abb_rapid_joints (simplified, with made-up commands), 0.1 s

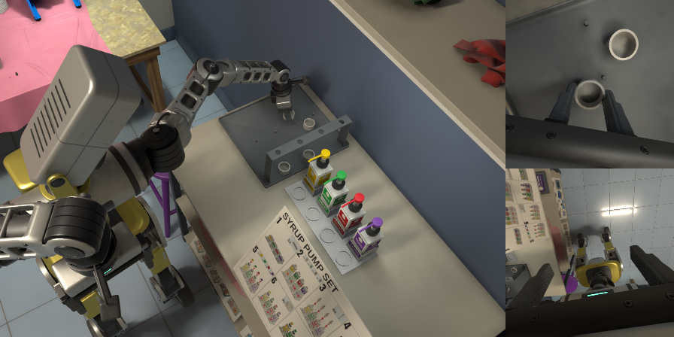R joints 161 4 -123 64 -19 107 -131, 340 -25 586, 0 0 -100, 0 -100 0, 110. L joints 104 130 -126 49 110 -52 -34, -63 764 40, 16 20 -97, 78 -63 0, 39. Torso joints 480. Base. Camera 642 -20 1302, -40 36 -84, 62 78 4
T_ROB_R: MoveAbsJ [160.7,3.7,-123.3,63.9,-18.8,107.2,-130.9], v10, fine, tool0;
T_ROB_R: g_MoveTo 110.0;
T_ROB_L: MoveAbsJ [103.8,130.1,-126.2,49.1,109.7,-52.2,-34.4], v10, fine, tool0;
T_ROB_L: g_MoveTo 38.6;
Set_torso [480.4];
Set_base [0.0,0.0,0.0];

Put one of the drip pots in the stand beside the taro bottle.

T_ROB_L: MoveAbsJ [95.4,131.8,-121.6,58.9,108.6,-51.3,-26.7], v400, fine, tool0;
T_ROB_L: g_MoveTo 28.7;
